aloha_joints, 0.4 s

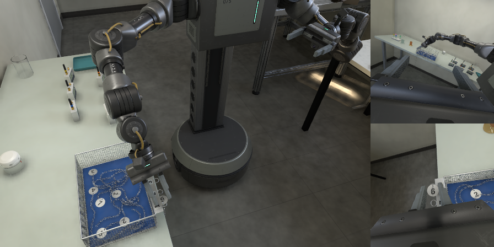R joints 87 55 -99 66 -38 7 -81, 721 -492 878, 62 20 -76, 15 -98 -14, 29. L joints 38 42 -12 140 -54 3 -85, 425 104 1106, 26 -96 -7, -96 -27 10, 110. Torso joints 669. Camera 1110 -548 1534, -69 22 -69, 30 95 0
[0.662, 0.735, -0.203, 2.440, -0.944, 0.058, -1.477, 1.00, 1.525, 0.958, -1.736, 1.146, -0.665, 0.122, -1.410, 0.26, 0.669]

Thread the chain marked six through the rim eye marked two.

[0.663, 0.735, -0.203, 2.441, -0.944, 0.058, -1.477, 1.00, 1.542, 0.961, -1.729, 1.168, -0.687, 0.112, -1.398, 0.23, 0.668]
